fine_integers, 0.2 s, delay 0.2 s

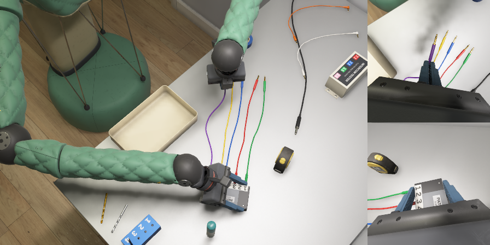R 1041 -282 28, 68 36 -64, 47 -88 0, 70. L 795 -32 79, -8 14 -99, 73 68 4, 4. Camera 1190 -681 1289, -30 34 -89, 78 63 -3
104098,-28203,2786,-25953,-6437,-12206,6956,79502,-3213,7891,-11958,-27621,-1504,369

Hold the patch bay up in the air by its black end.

104083,-28206,2776,-25979,-6436,-12153,5953,80794,-4484,9678,-7789,-29570,-1169,36
